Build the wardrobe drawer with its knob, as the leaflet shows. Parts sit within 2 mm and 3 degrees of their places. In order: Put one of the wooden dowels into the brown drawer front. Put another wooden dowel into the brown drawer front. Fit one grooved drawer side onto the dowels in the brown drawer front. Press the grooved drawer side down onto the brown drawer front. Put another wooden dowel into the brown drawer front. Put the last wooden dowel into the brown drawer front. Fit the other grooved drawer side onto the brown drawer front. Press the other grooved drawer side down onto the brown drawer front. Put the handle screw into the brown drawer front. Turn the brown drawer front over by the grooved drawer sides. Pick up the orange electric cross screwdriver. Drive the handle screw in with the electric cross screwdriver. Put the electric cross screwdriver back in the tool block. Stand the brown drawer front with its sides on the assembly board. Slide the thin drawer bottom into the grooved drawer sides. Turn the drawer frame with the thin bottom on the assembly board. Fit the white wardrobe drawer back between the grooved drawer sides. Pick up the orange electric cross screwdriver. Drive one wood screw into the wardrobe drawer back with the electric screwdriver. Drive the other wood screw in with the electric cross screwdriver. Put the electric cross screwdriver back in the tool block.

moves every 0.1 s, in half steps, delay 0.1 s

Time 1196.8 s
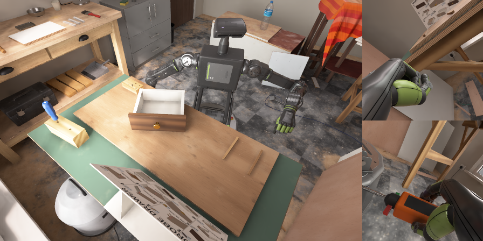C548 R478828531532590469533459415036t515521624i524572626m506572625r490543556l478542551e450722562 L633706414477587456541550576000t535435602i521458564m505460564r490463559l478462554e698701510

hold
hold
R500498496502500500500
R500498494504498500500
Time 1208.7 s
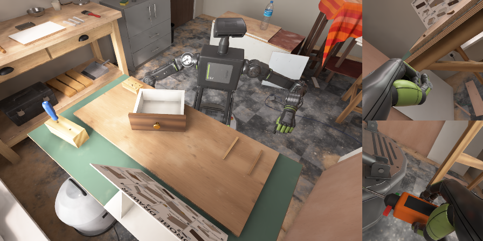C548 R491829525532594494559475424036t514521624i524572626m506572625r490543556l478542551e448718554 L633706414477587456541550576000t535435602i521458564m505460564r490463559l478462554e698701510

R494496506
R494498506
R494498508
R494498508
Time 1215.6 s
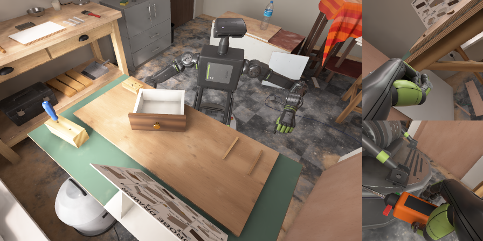C548 R499828522532594510588474461036t515521624i524572626m506572625r490543556l478542551e450719541 L633706414477587456541550576000t535435602i521458564m505460564r490463559l478462554e698701510

R498500500
R496500500
R496500500
R494498500
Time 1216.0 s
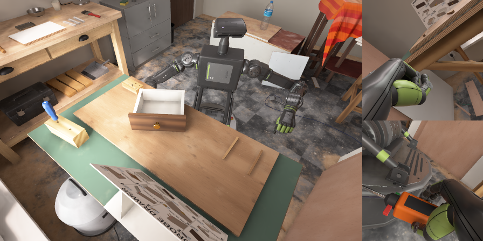C548 R499829522532594510588474461036t515521624i524572626m506572625r490543556l478542551e451719541 L633706414477587456541550576000t535435602i521458564m505460564r490463559l478462554e698701510

R494496500
R492496500
R492498500500498500500
R494498500
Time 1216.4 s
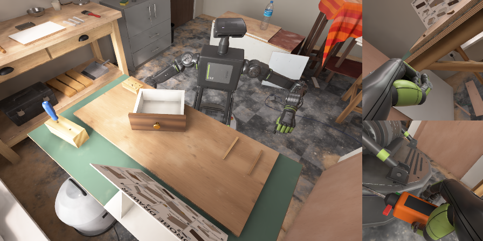C548 R497829522532594510588474461036t515521624i524572626m506572625r490543556l478542551e451719541 L633706414477587456541550576000t535435602i521458564m505460564r490463559l478462554e698701510

R496498500
R496496500
R496496500
hold
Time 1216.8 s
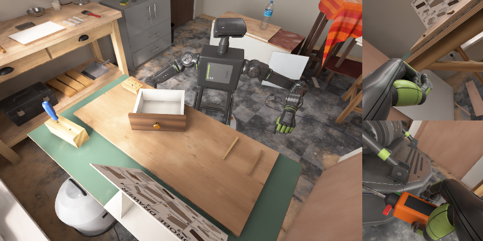C548 R496829522532594510589474461036t515521624i524572626m506572625r490543556l478542551e451719541 L633706414477587456541550576000t535435602i521458564m505460564r490463559l478462554e698701510

hold
hold
hold
R502498500
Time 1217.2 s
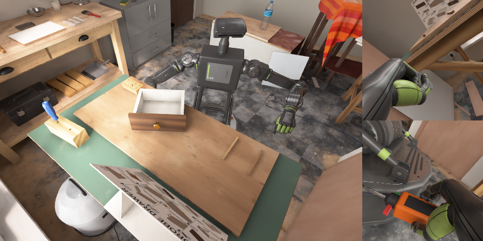C548 R496829522532594510589474461036t515521624i524572626m506572625r490543556l478542551e451719541 L633706414477587456541550576000t535435602i521458564m505460564r490463559l478462554e698701510

hold
R504498500
hold
R504498498t505545479
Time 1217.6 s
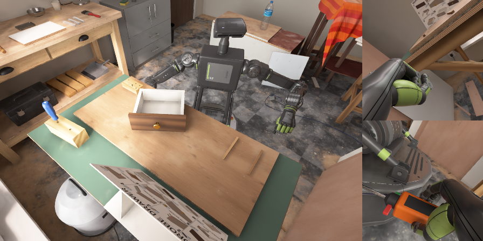C548 R497829522532594510589474461036t515521624i524572626m506572625r490543556l478542551e451719541 L633706414477587456541550576000t535435602i521458564m505460564r490463559l478462554e698701510

hold
R504496500
hold
R502498500
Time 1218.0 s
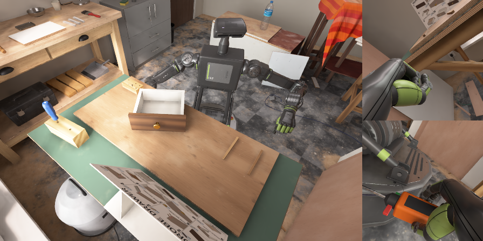C548 R498829522532594510589474461036t515521624i524572626m506572625r490543556l478542551e451719541 L633706414477587456541550576000t535435602i521458564m505460564r490463559l478462554e698701510

hold
R502498500
hold
hold
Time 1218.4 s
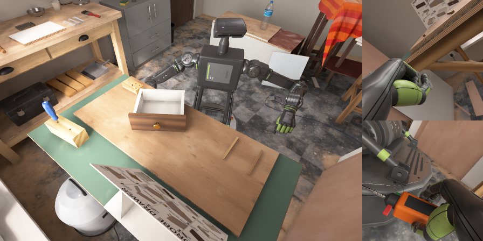C548 R498829522532594510589474461036t515521624i524572626m506572625r490543556l478542551e451719541 L633706414477587456541550576000t535435602i521458564m505460564r490463559l478462554e698701510

hold
hold
hold
R502496500
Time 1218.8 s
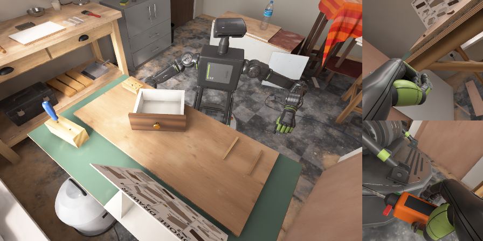C548 R498829522532594510589474461036t515521624i524572626m506572625r490543556l478542551e451719541 L633706414477587456541550576000t535435602i521458564m505460564r490463559l478462554e698701510

R502494498
R504494498
R506496500
R510496500
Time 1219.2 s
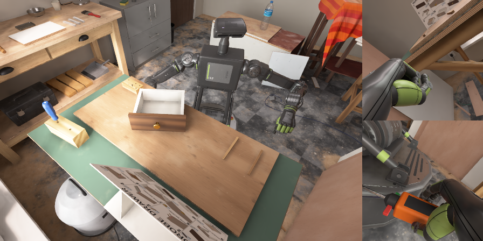C548 R499828522532594510589474462036t515521624i524572626m506572625r490543556l478542551e451719541 L633706414477587456541550576000t535435602i521458564m505460564r490463559l478462554e698701510

R512496498
R510498498
R508500498
R506500498
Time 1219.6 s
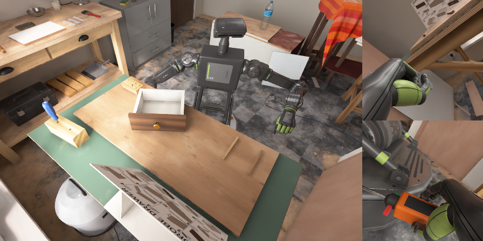C548 R501828521532594510589474462036t515521624i524572626m506572625r490543556l478542551e451719540 L633706414477587456541550576000t535435602i521458564m505460564r490463559l478462554e698701510

R504500498
hold
R500500500
R498500500
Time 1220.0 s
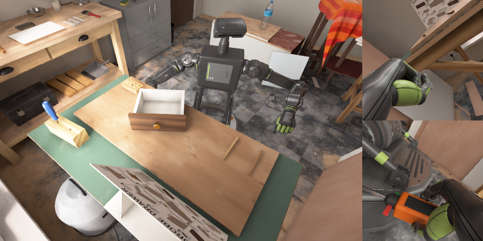C548 R502829521532594510589474461036t515521624i524572626m506572625r490543556l478542551e451720540 L633706414477587456541550576000t535435602i521458564m505460564r490463559l478462554e698701510

R496498500
R496496500
R496496500
R496498502
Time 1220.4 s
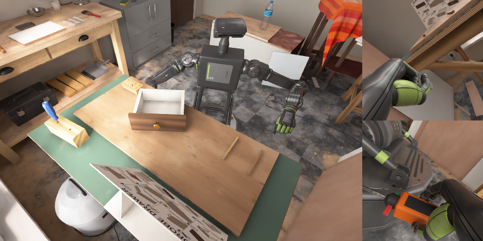C548 R501829521532594510589474461036t515521624i524572626m506572625r490543556l478542551e451720540 L633706414477587456541550576000t535435602i521458564m505460564r490463559l478462554e698701510

R494498502
R494496500
hold
R496498500
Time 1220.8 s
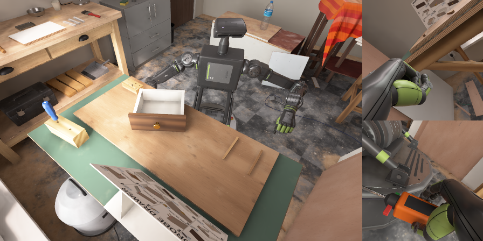C548 R500829521532594510589474461036t515521624i524572626m506572625r490543556l478542551e451720540 L633706414477587456541550576000t535435602i521458564m505460564r490463559l478462554e698701510

R496498500
R496498500
R494498500
hold
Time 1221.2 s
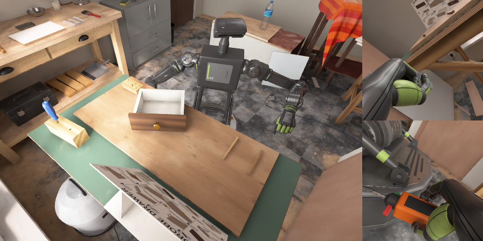C548 R500829521532594510589474461036t515521624i524572626m506572625r490543556l478542551e451720540 L633706414477587456541550576000t535435602i521458564m505460564r490463559l478462554e698701510

R496498500
R496496500
hold
hold
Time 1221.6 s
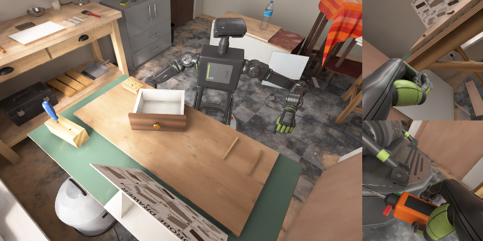C548 R499829522532594510589474461036t515521624i524572626m506572625r490543556l478542551e451719541 L633706414477587456541550576000t535435602i521458564m505460564r490463559l478462554e698701510

R500498500
hold
hold
hold
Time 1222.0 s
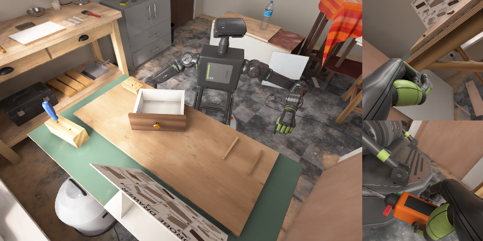C548 R499829522532594510589474461036t515521624i524572626m506572625r490543556l478542551e451719541 L633706414477587456541550576000t535435602i521458564m505460564r490463559l478462554e698701510

R498498500
hold
R498498500
R496498500
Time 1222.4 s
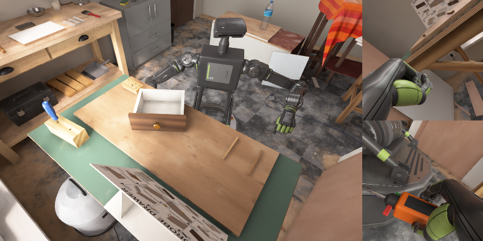C548 R498829522532594510589474461036t515521624i524572626m506572625r490543556l478542551e451719541 L633706414477587456541550576000t535435602i521458564m505460564r490463559l478462554e698701510

hold
R496496500
hold
R496498500
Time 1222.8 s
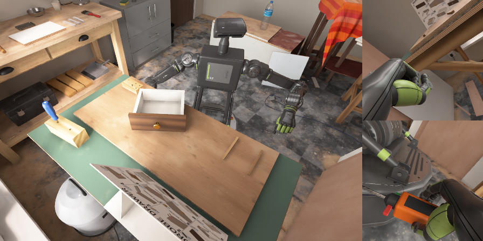C548 R498829522532594510589474461036t515521624i524572626m506572625r490543556l478542551e451719541 L633706414477587456541550576000t535435602i521458564m505460564r490463559l478462554e698701510

hold
R498498500
hold
hold
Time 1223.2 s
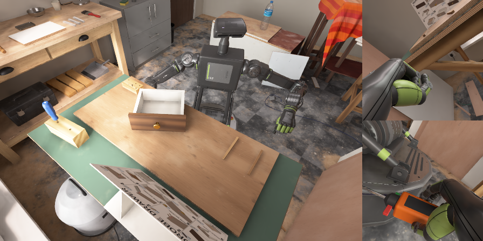C548 R497829522532594510589474461036t515521624i524572626m506572625r490543556l478542551e451719541 L633706414477587456541550576000t535435602i521458564m505460564r490463559l478462554e698701510

hold
hold
hold
R500494500
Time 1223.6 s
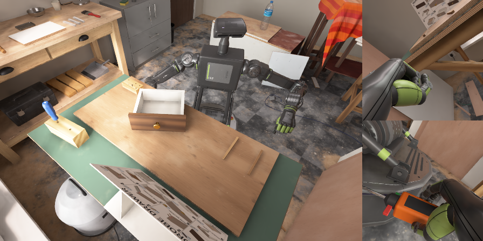C548 R497829522532594510589474461036t515521624i524572626m506572625r490543556l478542551e451719541 L633706414477587456541550576000t535435602i521458564m505460564r490463559l478462554e698701510

R498492500500502500500
R494488502500504500500
R488486504500508498500
R476488506500516498500
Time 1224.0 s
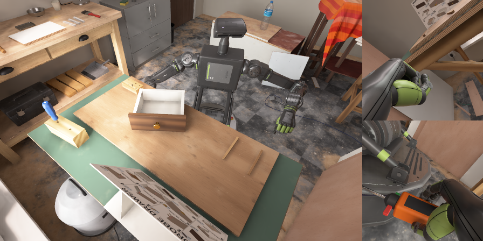C548 R496827522532594509587474458036t515521624i524572626m506572625r490543556l478542551e449718543 L633706414477587456541550576000t535435602i521458564m505460564r490463559l478462554e698701510

R464492510500524498500
R456494513500530498500
R454496515500534498500
R456498521498534498500
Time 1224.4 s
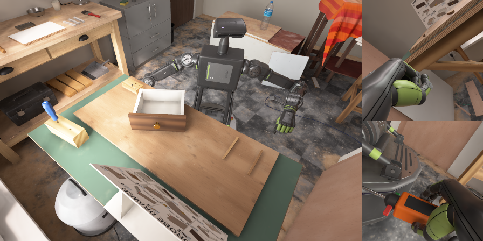C548 R488826524535594503578473443036t515521624i524572626m506572625r490543556l478542551e448717549 L633706414477587456541550576000t535435602i521458564m505460564r490463559l478462554e698701510

R458498527498532496500
R460498533498532496500
R462498538500532498500
R466500540500532498500
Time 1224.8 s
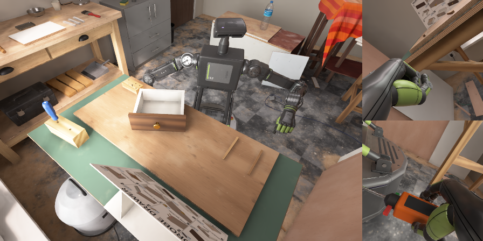C548 R478827531536593492558471424036t515521624i524572626m506572625r490543556l478542551e447717560 L633706414477587456541550576000t535435602i521458564m505460564r490463559l478462554e698701510

R468500540498532498500
R469500542498532498500
R473500544498534498500
R475500546498532500500
